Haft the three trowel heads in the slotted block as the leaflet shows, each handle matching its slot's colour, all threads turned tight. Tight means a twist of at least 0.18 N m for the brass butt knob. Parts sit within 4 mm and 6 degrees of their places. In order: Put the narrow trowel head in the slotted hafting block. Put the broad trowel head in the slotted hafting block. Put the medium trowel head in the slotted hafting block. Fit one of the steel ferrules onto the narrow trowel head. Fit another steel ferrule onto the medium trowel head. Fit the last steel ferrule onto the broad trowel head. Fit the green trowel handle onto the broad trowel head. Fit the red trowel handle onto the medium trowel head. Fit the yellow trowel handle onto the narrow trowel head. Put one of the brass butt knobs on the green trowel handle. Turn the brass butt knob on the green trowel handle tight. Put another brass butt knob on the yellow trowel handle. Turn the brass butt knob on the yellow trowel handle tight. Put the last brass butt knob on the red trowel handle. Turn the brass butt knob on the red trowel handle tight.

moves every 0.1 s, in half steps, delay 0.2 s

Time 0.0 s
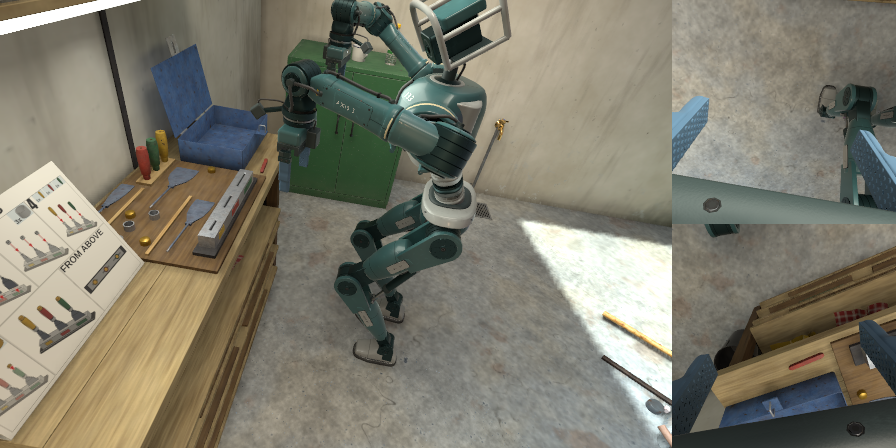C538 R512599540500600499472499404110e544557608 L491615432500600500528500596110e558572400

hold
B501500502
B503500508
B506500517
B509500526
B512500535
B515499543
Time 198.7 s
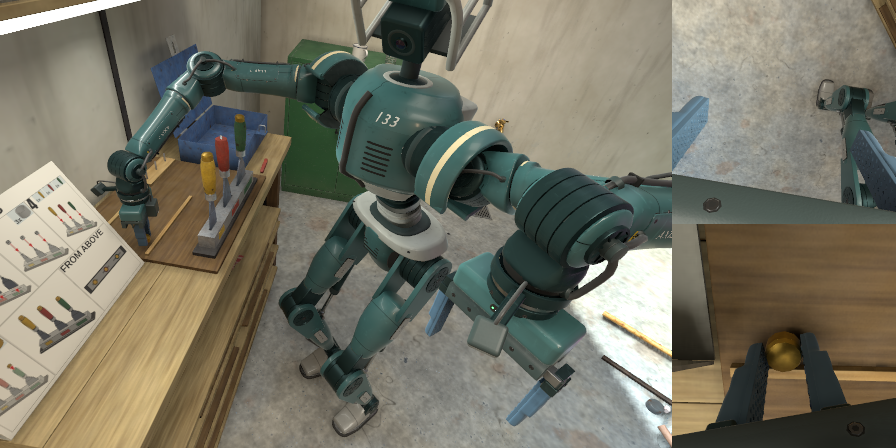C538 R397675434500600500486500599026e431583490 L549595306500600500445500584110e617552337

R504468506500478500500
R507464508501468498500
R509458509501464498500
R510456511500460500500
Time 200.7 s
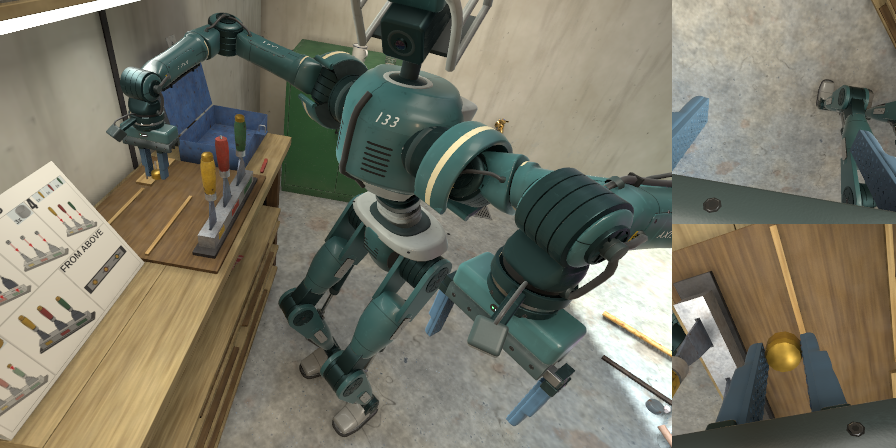C538 R409630446500600500401500511026e438563516 L549595306500600500445500584110e617553337

R519454522500460500500
R520458520501460498500
R520462520501460498500
R521466522500460500500
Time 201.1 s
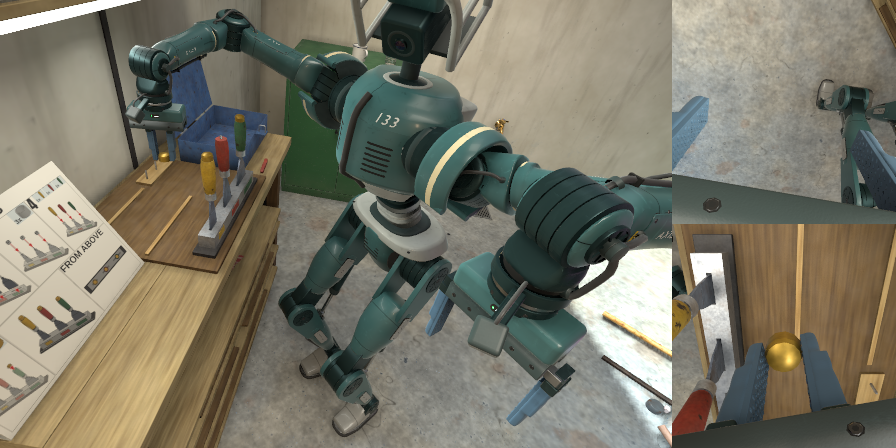C538 R413621451500600500402500482026e440562521 L549595306500600500445500584110e617553337

R521470522500460500500
R521474522500460500500
R520476520500460500500
R519480522501462498500
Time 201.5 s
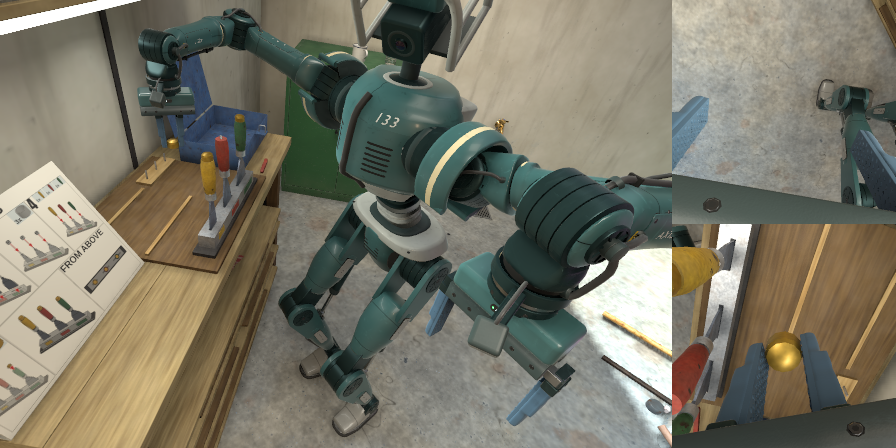C538 R417615455500600500410500457026e442563525 L549595306500600500445500584110e617553337

R521484521503462499500e512498518
R522486523500460500500e514500522
R524486524500460500500
R523490526500460500500
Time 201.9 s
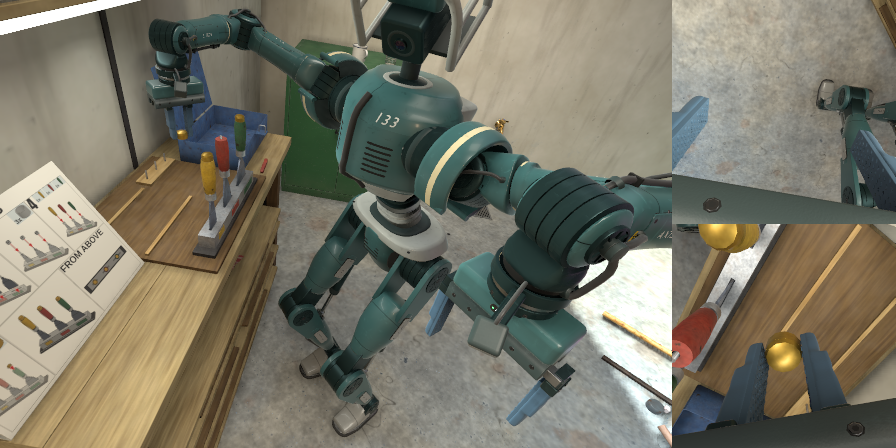C538 R422611460500600500428500431026e446563531 L549595306500600500445500584110e617552337

R523492526500460500500
R525494527501462498500
R528496530503462499500
R530500531502460501500
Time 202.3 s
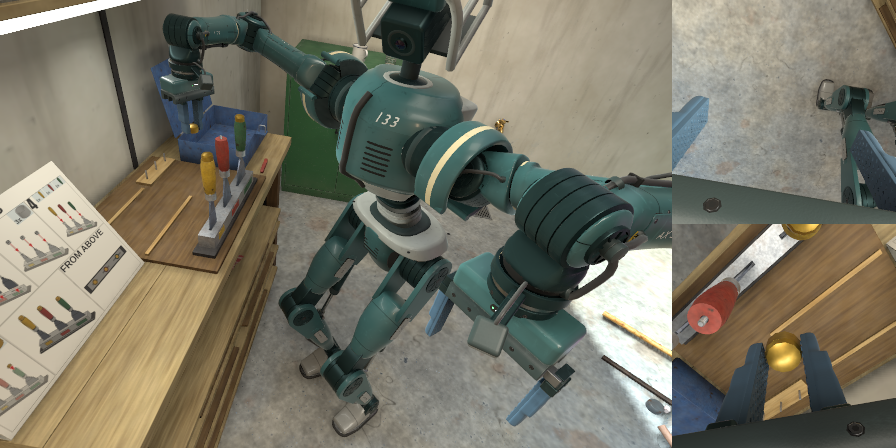C538 R426609464500600499448500415026e448565535 L549595306500600500445500584110e617552337

R530502531500460500500
R526506529501464498500
R524510524501470498500
R517512516500480500500
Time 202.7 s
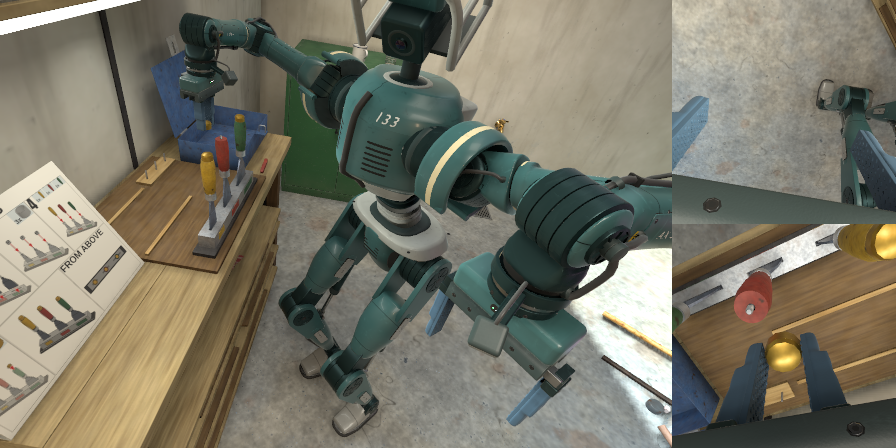C538 R433609471500600500474500403026e452569541 L549595306500600500445500584110e617552337

R510514511500488500500
hold
R502504501
hold
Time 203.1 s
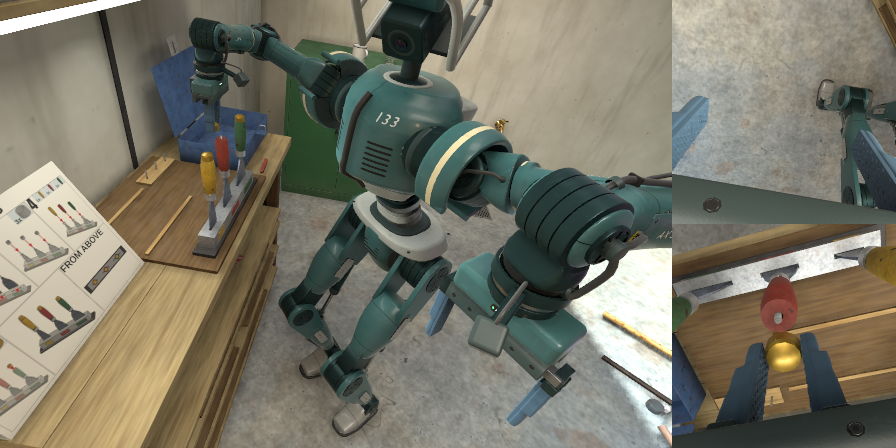C538 R436612474500600500488500401026e456573545 L549595306500600500445500584110e617552337

hold
R510502498
R517504497
R519506497
R517506497
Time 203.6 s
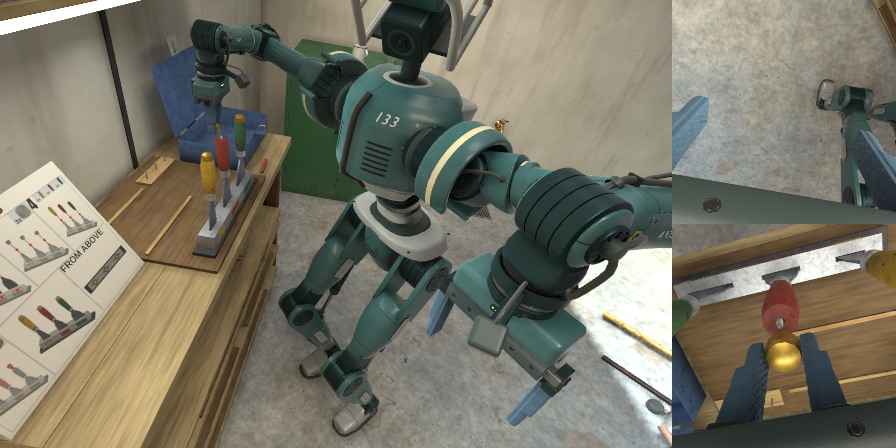C538 R437612474500600500488500401026e456573545 L549595306500600500445500584110e617552337

R510508498
R504510500
R500510500
R500510500
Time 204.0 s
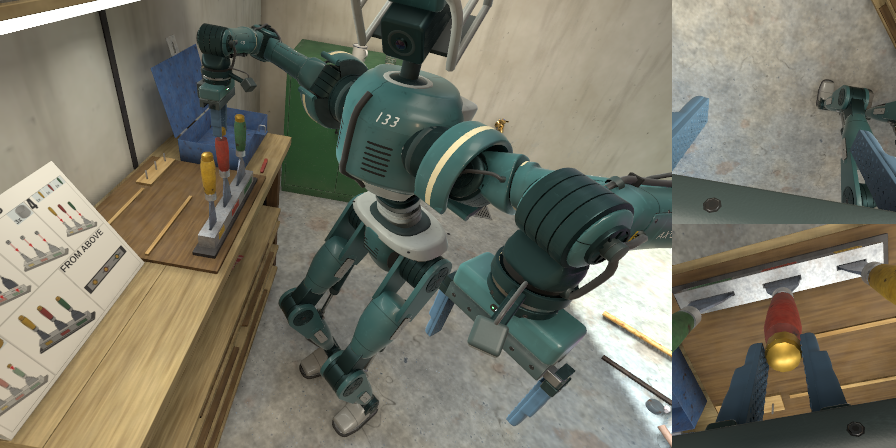C538 R440614473500600500488500401026e456574546 L549595306500600500445500584110e617552337

R500510500
R500510500
hold
R500502500
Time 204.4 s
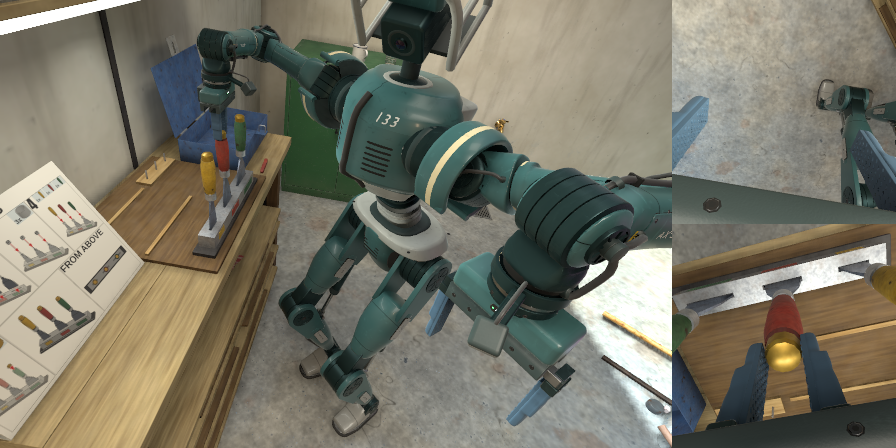C538 R440616473500600500488500401026e456574546 L549595306500600500445500584110e617552337

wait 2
R500502500500522500500
R500502500500548500500
R500502500499578502500
R500502500499600502500
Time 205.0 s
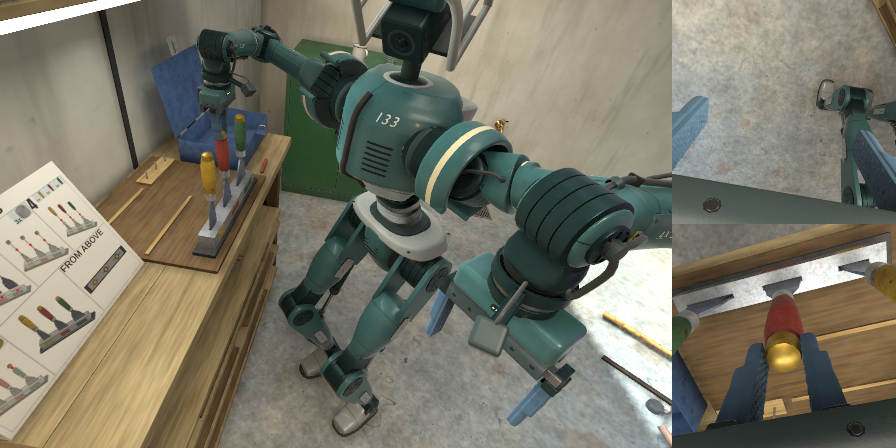C538 R440616473500600500477500403026e456574546 L549595306500600500445500584110e617552337

R501502498497612501500
R499502497497614501500
R498502499497616501500e504498500
R498502499499614502500
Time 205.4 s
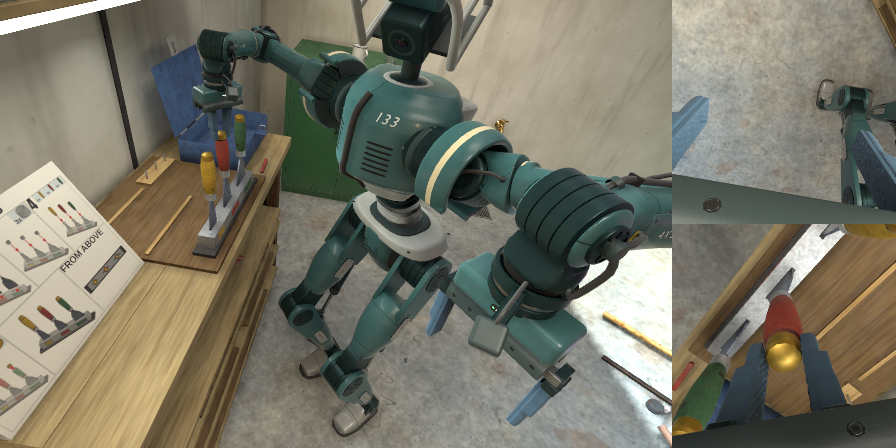C538 R440616473500600501426501433026e456575546 L549595306500600500445500584110e617552337

R498502499499614502500
R498502499499614502500
R498502499498614504500
R500502500498614504500
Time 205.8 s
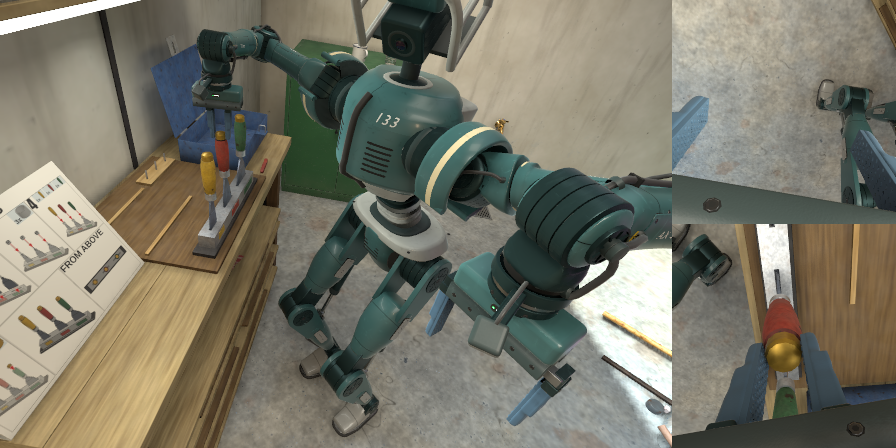C538 R440616473501600500402501519026e456574546 L549595306500600500445500584110e617553337

R500502500499614502500e503496499
R500502500500614500500
R500502500500614500500
R500502500499614502500
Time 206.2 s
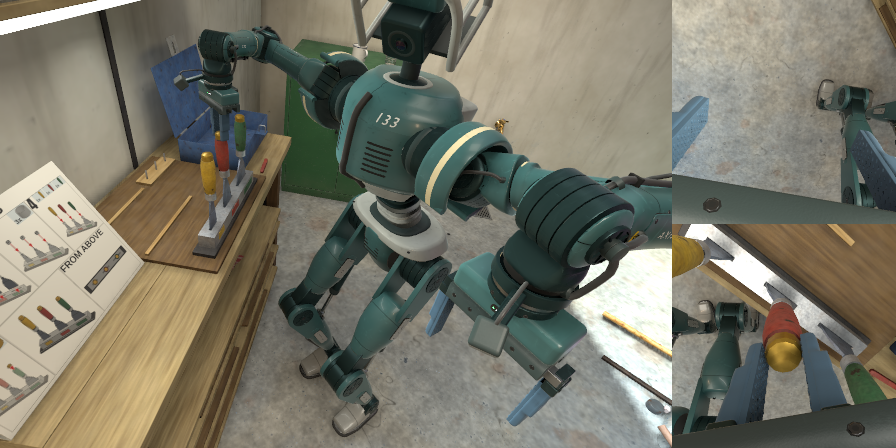C538 R440616473500600500447500585026e457574546 L549595306500600500445500584110e617552337

R500502500499614502500
R500502500498614499500
R498500499498614499500
R499500497497614501500e504496502
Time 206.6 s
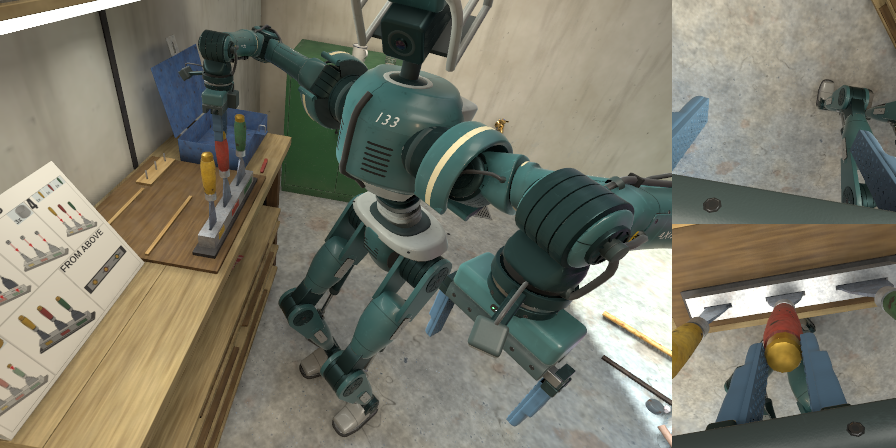C538 R440616473500600500525500597026e457575546 L549595306500600500445500584110e617552337

R499500497499614502500
R501500498499610502500
R500500500499590502500
R500500500499568502500
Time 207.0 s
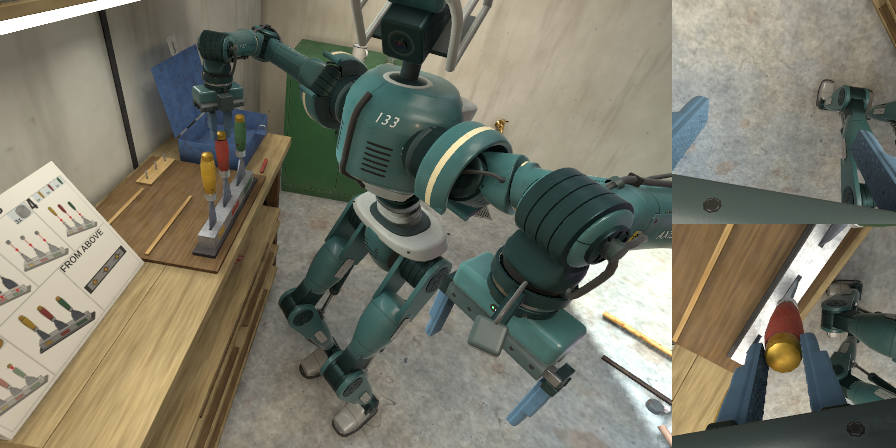C538 R440616473500600500583499556026e456574546 L549595306500600500445500584110e617553337

R498500499499536502500
R498500499499512502500
hold
hold
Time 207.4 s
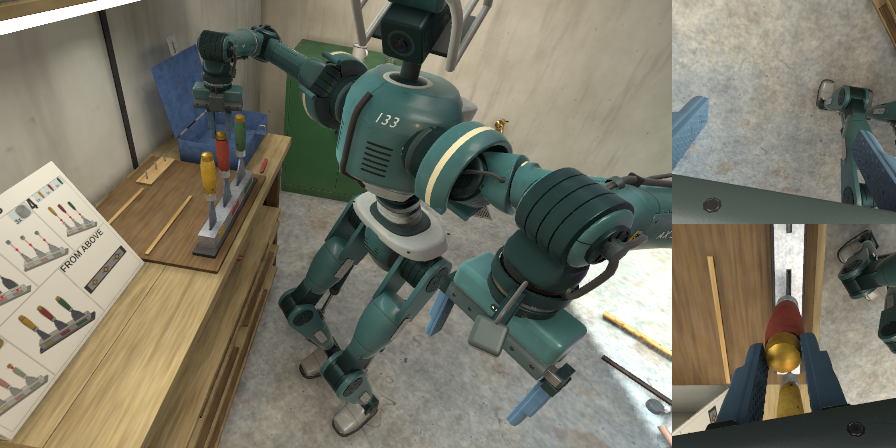C538 R440617473501600501600499509026e456574546 L549595306500600500445500584110e617553337

R498500499499478502510
R498500499499450502500
R500500500499420502500
R502500501500400500500
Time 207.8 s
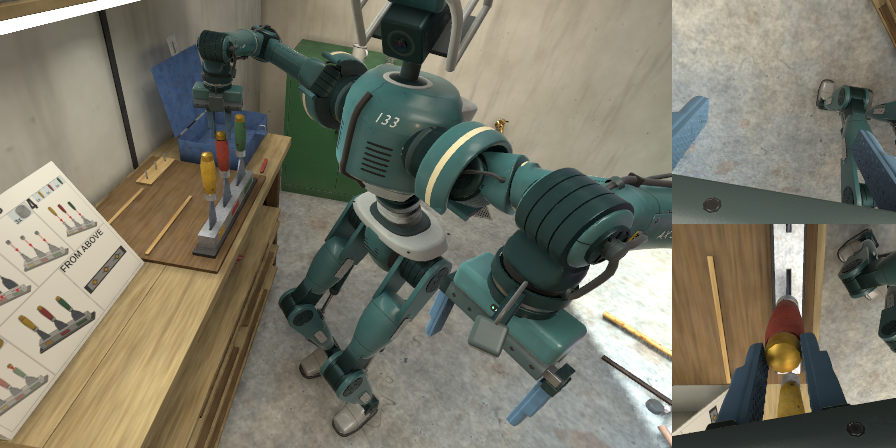C538 R440616473500600500598500519034e456574546 L549595306500600500445500584110e617553337

R500500500502388501500
R500500500502384501500e501496498
R500500500501384498500
R500500500501384498500
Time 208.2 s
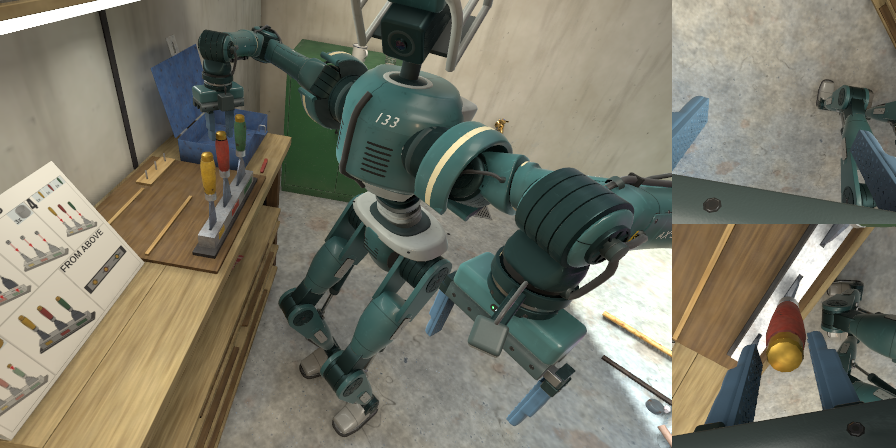C538 R440616473500600500569500572036e457575546 L549595306500600500445500584110e617553337

R500500500500386500500
R500500500500384500500
R500500500500384500500
R500500500503384499500e502492501
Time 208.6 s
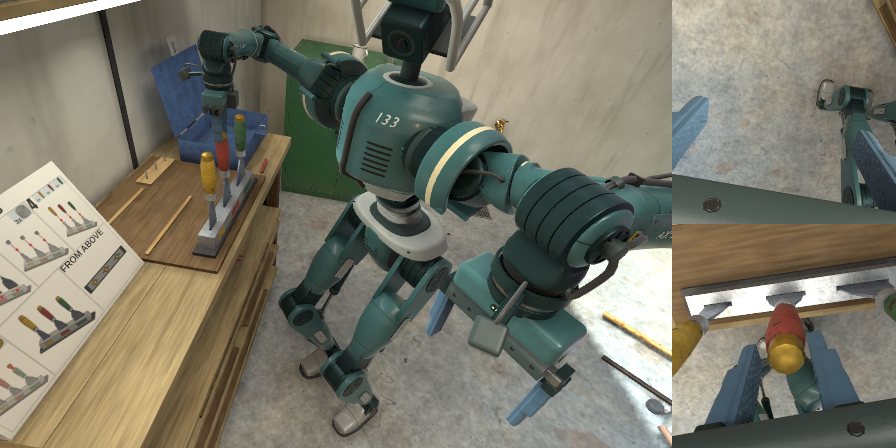C538 R440616473500600500493500600036e457574546 L549595306500600500445500584110e617553337

R500500500502386501500
R500498500500384500500
R502502501501386498500
R499500502501386498500
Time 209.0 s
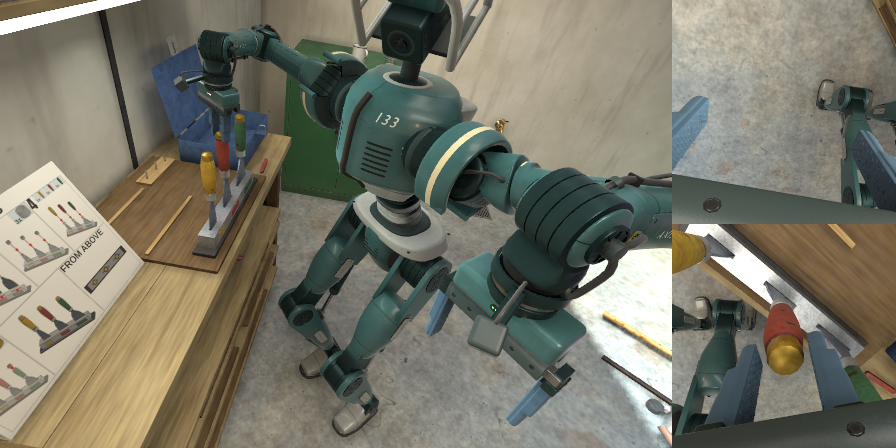C538 R440616473499600500416500554036e457574546 L549595306500600500445500584110e617553337

R500500500501384498500
R500500500500384500500
R500500500500386500500
R500500500500386500500
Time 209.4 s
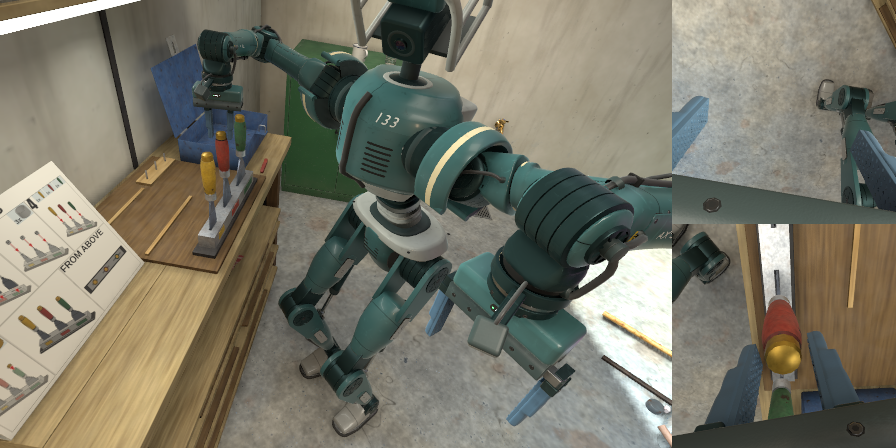C538 R440616473501600500404501473036e457575546 L549595306500600500445500584110e617553337

R500498500501386498500
R500500500503384499500e502492501
R500500500502384501500
R500500500500384500500
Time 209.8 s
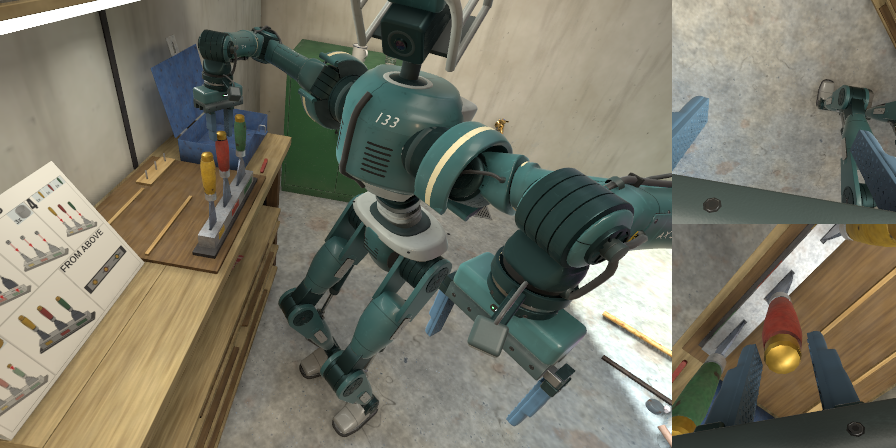C538 R440616473500600500445500416036e457575546 L549595306500600500445500584110e617553337

R500500500501386498500
R498500499501386498500
R500500500500384500500
R500500500500388500500
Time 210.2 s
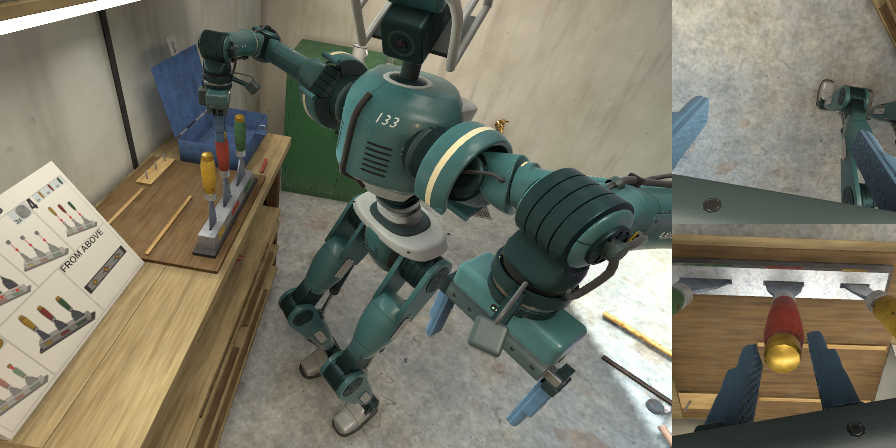C538 R440616473500600500535500406036e456574546 L549595306500600500445500584110e617553337

R500500500502408501500
R500500500502432501500
R500500500500462500500
hold
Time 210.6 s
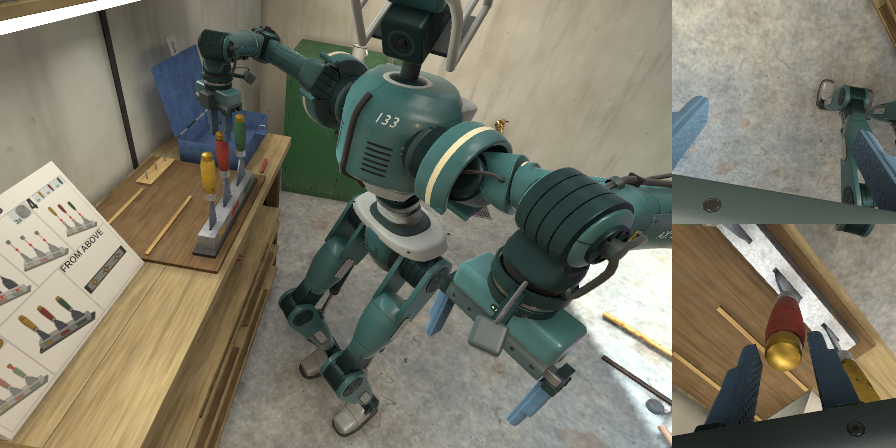C538 R440616473500600500585500447036e456575546 L549595306500600500445500584110e617553337

hold
hold
R500500500500524500464
R500500500500550500500
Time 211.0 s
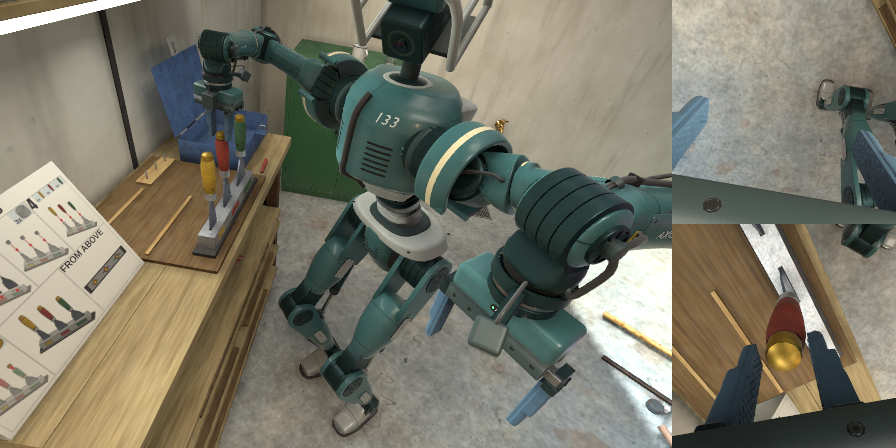C538 R440616473500600500593500462036e457575546 L549595306500600500445500584110e617553337

R500500500500580500500
R500500500500602500500e501494498
R500500500500612500500
R500500500499614502500
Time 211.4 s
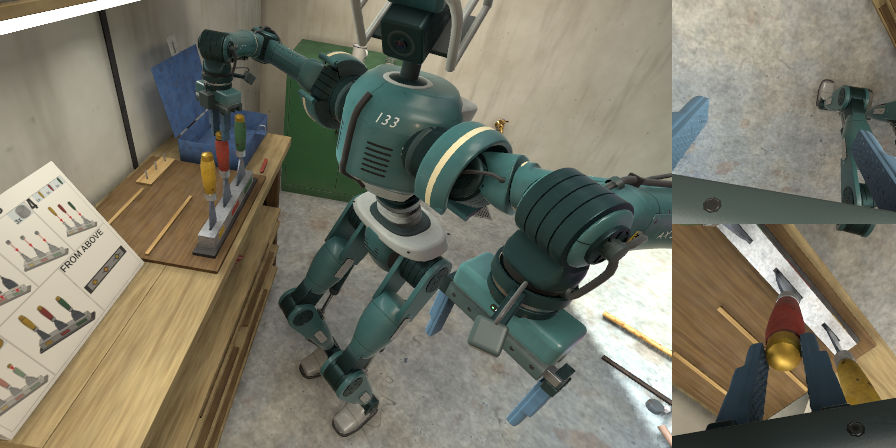C538 R440616473500600500576500435026e456575546 L549595306500600500445500584110e617553337

R500500500499616502500
R501500498497616501500
R501500498497616501500
R500500500497616501500
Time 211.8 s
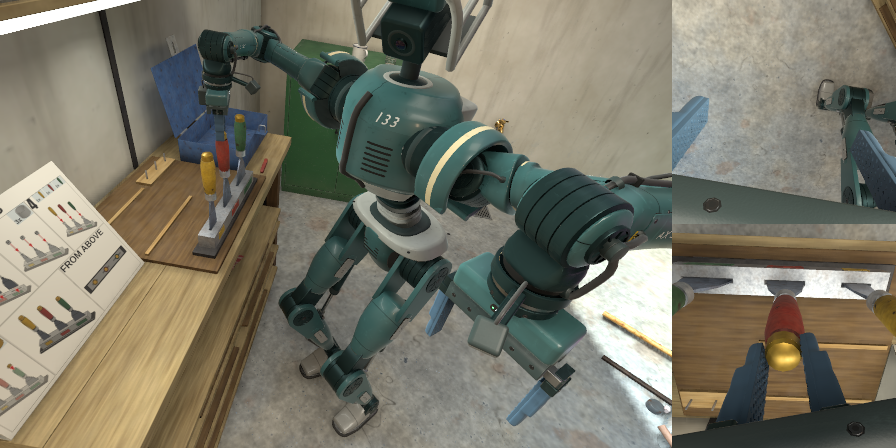C538 R440616473500600501494501400026e456575546 L549595306500600500445500584110e617553337

R500500500497616501500e505498502
R498500499497616501500
R499500497499616502500
R499500497499616502500
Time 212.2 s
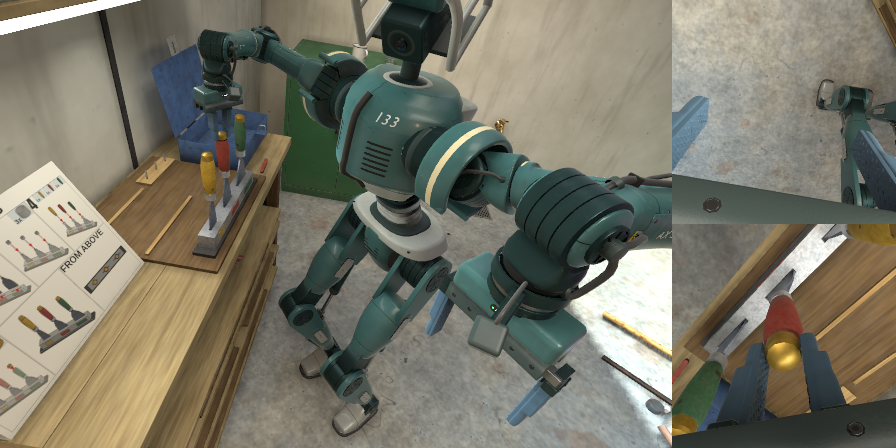C538 R440616474501600500422501437026e457574546 L549595306500600500445500584110e617553337

R498502499498614504500
R500502500498614504500
R500502500499614502500
R500502500499616502500e504496502
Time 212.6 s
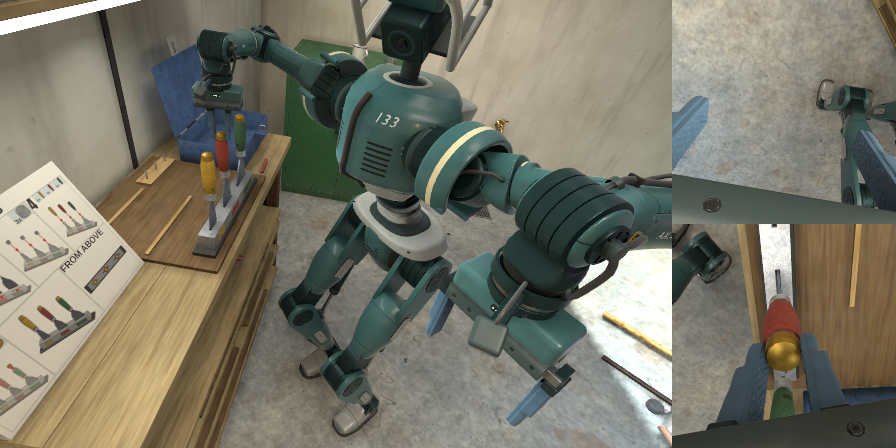C538 R440616473500600500401500515026e456575546 L549595306500600500445500584110e617553336

R500502500499616502500
R500500500499616502500
R500500500498616499500
R500500500498614499500
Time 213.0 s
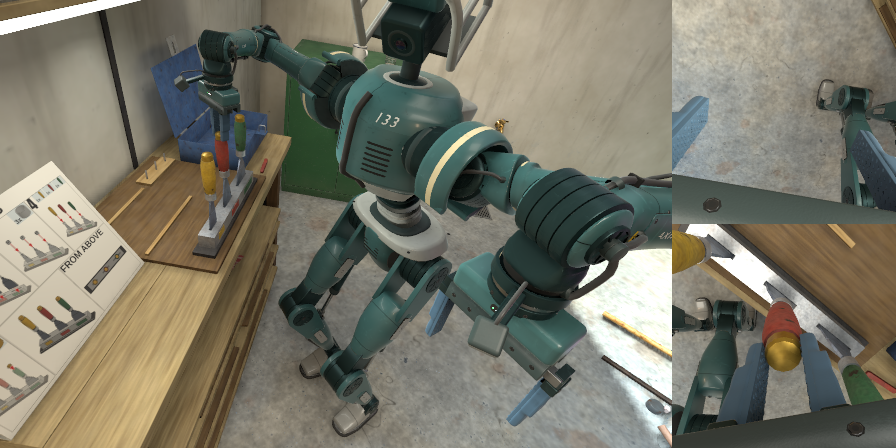C538 R440616473500600500445500583026e457574546 L549595306500600500445500584110e617553337

R500500500500616500500
R498500499499616502500
R498500499497614501500e505496502
R500500500497614501500
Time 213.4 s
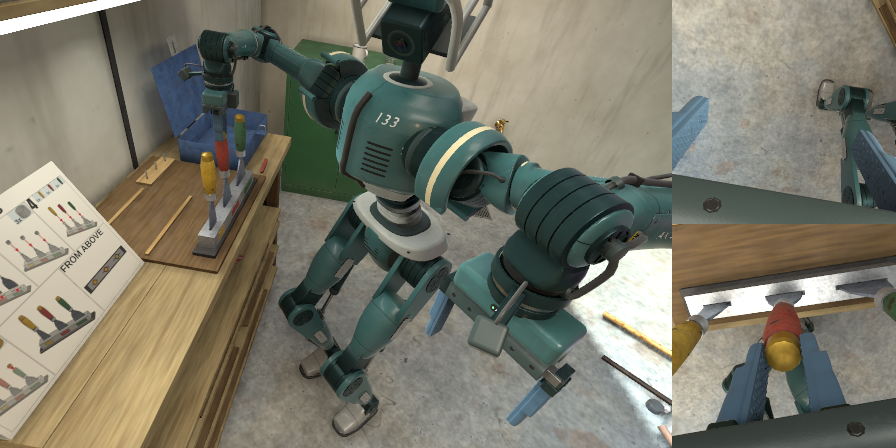C538 R440616473500600501524499597026e456574546 L549595306500600500445500584110e617553337

R500500500499616502500
R500500500499612502500
R498500499499592502500
R498500499499566502500
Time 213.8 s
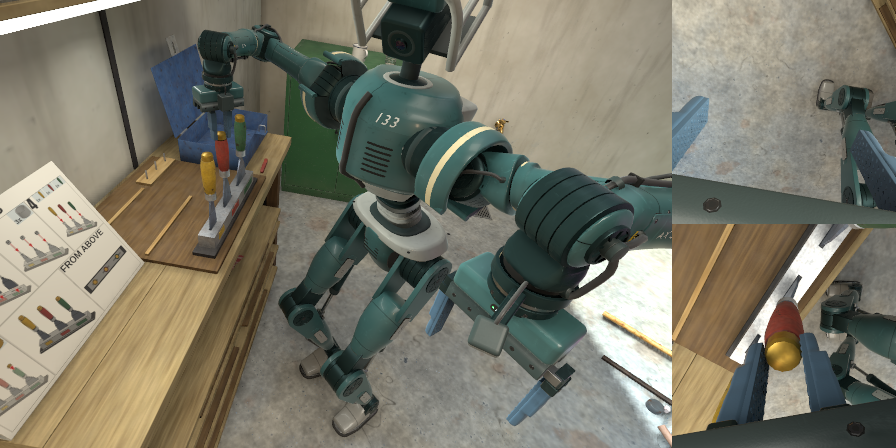C538 R440616473500600500582499557026e457574546 L549595306500600500445500584110e617553336

R498500499499538502500
hold
R500500500
hold
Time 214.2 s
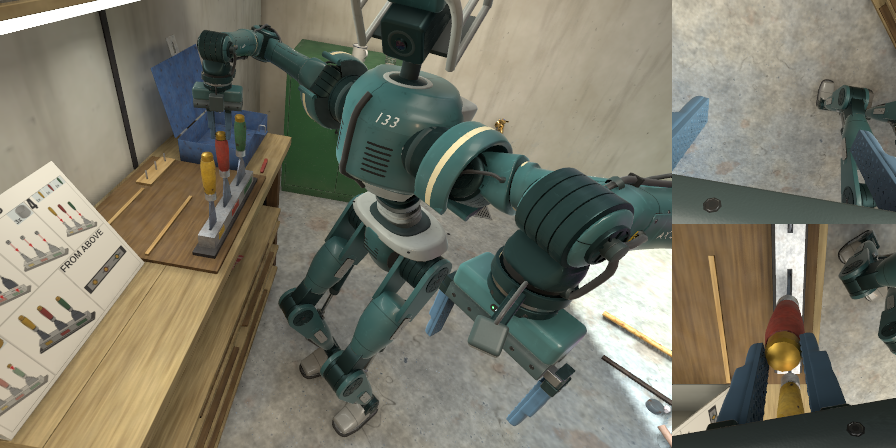C538 R440616473501600500600499508026e456574546 L549595306500600500445500584110e617553336

hold
hold
R500500500500476500510
R500500500500450500500
R500500500500420500500
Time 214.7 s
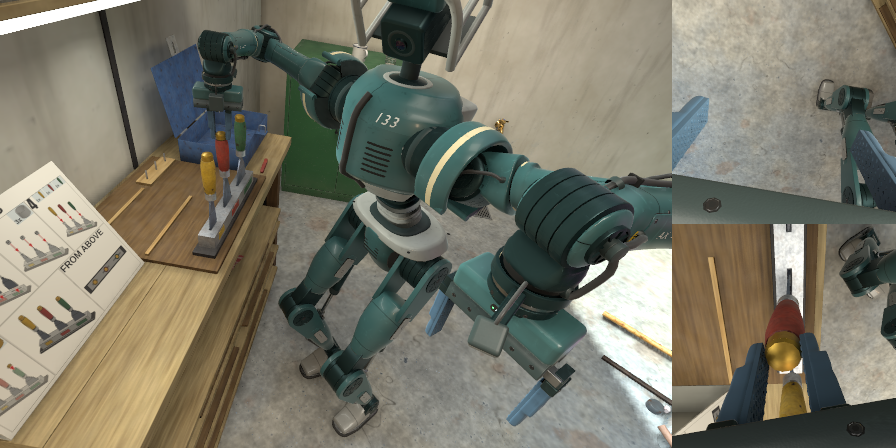C538 R440616473500600500600500510026e457574546 L549595306500600500445500584110e617553336

R500500500500398500500
R500500500500388500500
R500500500500386500500e503496499
R500500500502384501500
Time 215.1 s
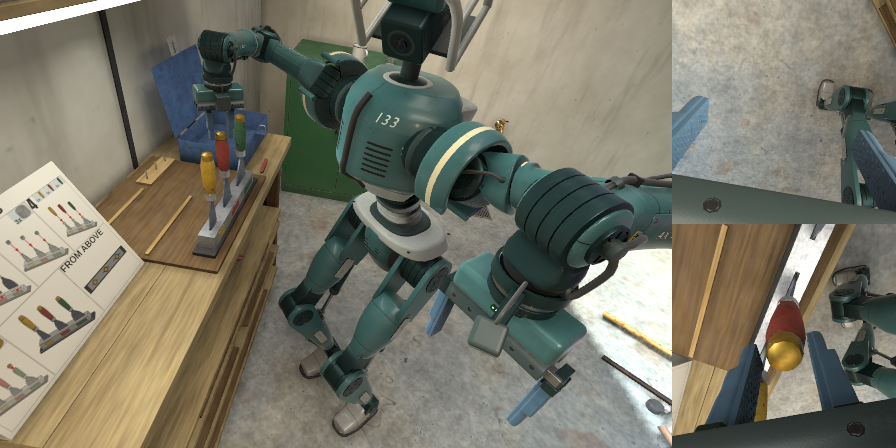C538 R440616473500600500582500557036e457575546 L549595306500600500445500584110e617553336

R500500500502384501500
R500500500501386498500
R500500500501384498500
R500500500500386500500
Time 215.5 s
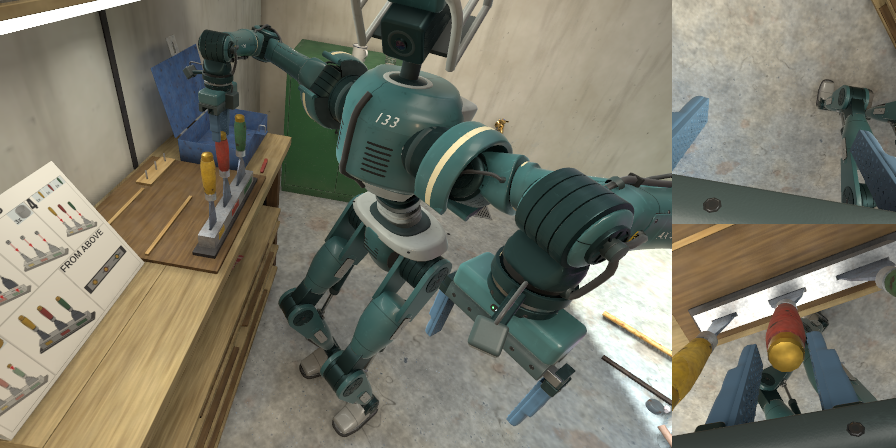C538 R440617473500600500503500600036e457574546 L549595306500600500445500584110e617553336

R500500500500386500500
R500500500500384500500
R500500500501384498500e502496501
R500500500501386498500
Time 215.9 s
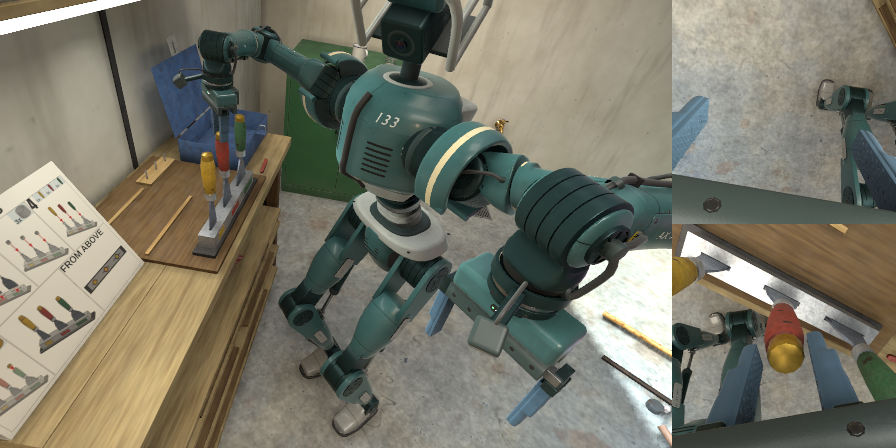C538 R440616473500600500436500577036e457575546 L549595306500600500445500584110e617553336

R500498500500386500500
R500500500500386500500
R500500500500384500500
R500500500502384501500
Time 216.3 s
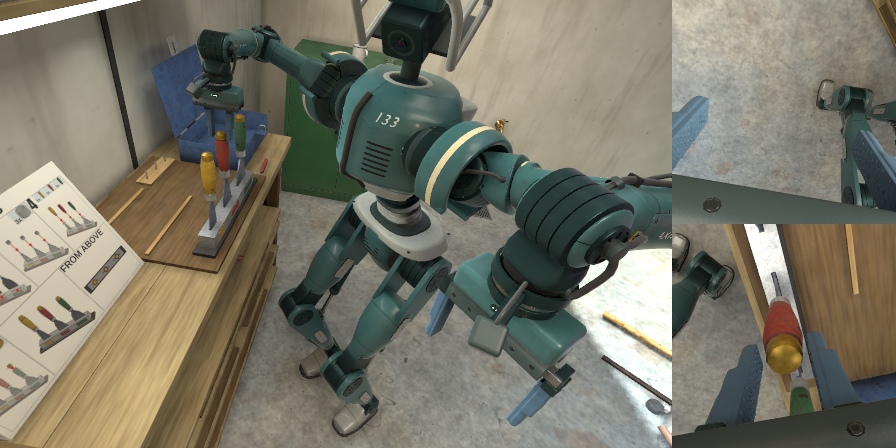C538 R440616473500600500400500505036e457574546 L549595306500600500445500584110e617553336

R500500500502386501500
R500500500501384498500e503494499
R500500500501384498500
R500498500500386500500
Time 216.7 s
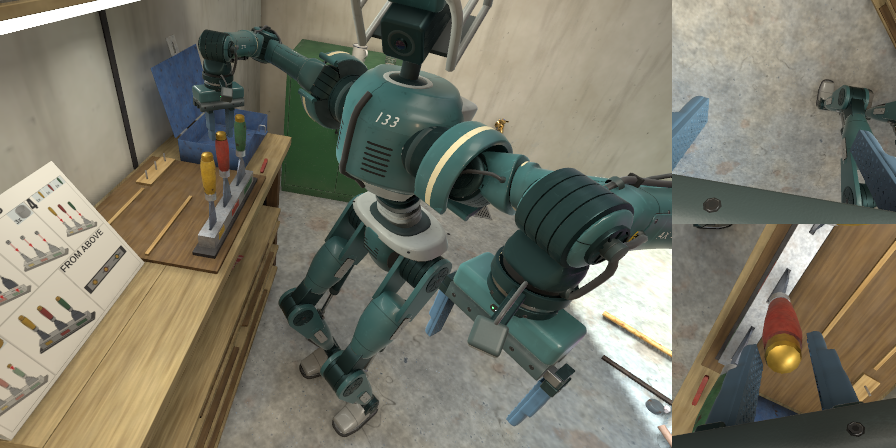C538 R440616473500600500429500430036e456575546 L549595306500600500445500584110e617553336

R500500500503384499500
R500500500503384499500
R500500500500386500500
R500500500500386500500
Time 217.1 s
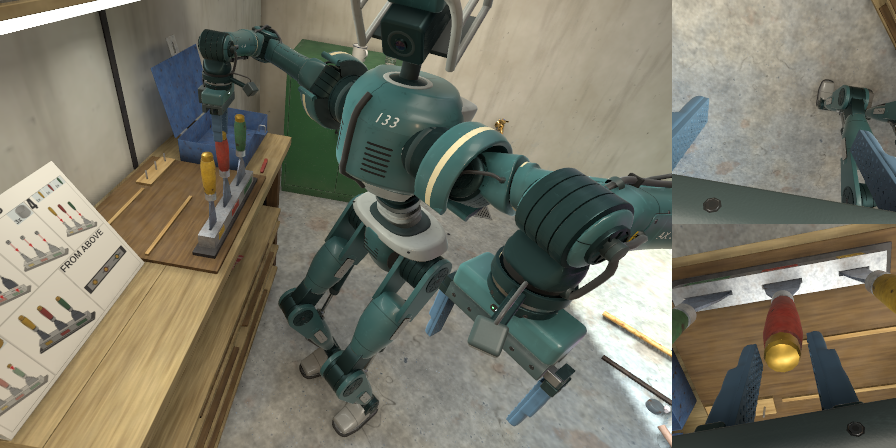C538 R440616473500600500515500401036e456574546 L549595306500600500445500584110e617553336

R500500500500388500500
R500500500503408499500
R500500500501432498500
R500500500500462500500
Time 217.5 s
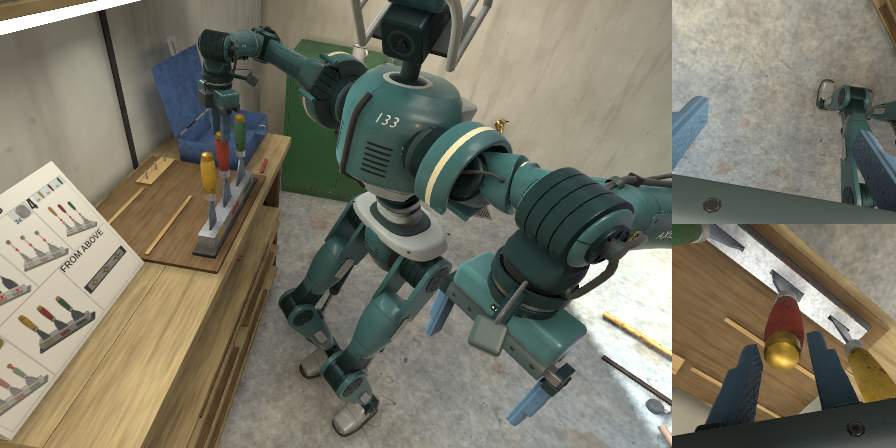C538 R440616473500600500576500435036e456575546 L549595306500600500445500584110e617553336

hold
hold
hold
R500500500500524500464
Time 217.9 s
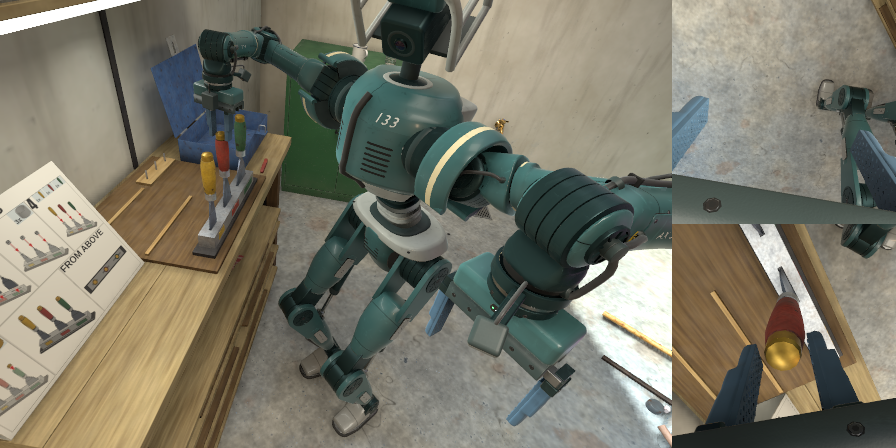C538 R440616473500600500593500463036e456575546 L549595306500600500445500584110e617553336

R500500500500550500500e501494498
R500500500500580500500
R500500500500602500500
R500500500500612500500
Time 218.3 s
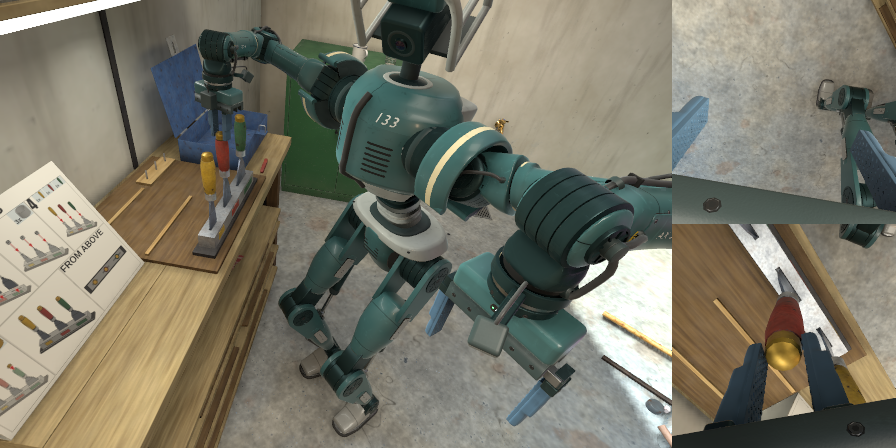C538 R440616473500600500581500442026e456574546 L549595306500600500445500584110e617553336

R500500500497614501500
R500500500497614501500
R500500500497616501500
R500500500498616499500e504494500
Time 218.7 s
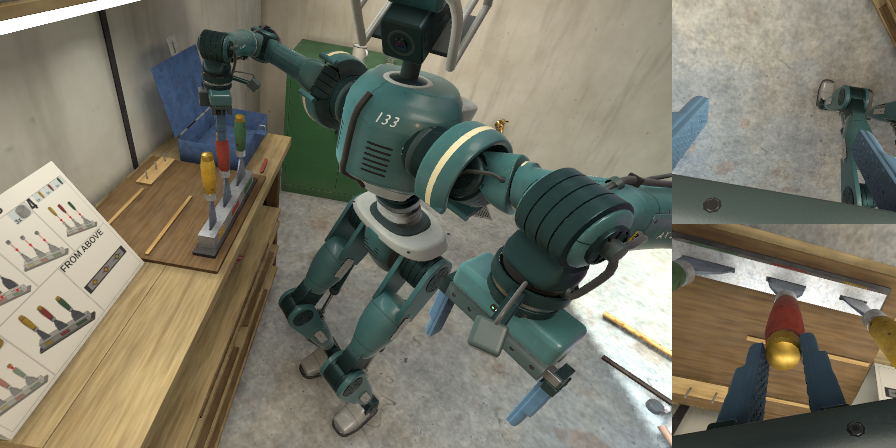C538 R440616473500600500514500401026e456575546 L549595306500600500445500584110e617553336

R499500497497614501500
R499500497497614501500
R500500500499616502500
R500502500499618502500
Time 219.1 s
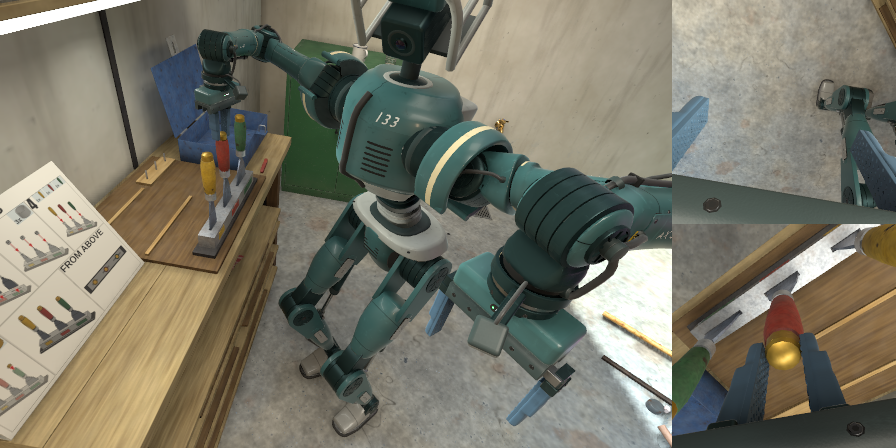C538 R440616473500600500437500422026e456574546 L549595306500600500445500584110e617553336

R498500499499616502500
R498500499497616501500
R498500499499614502500
R500500500499616502500
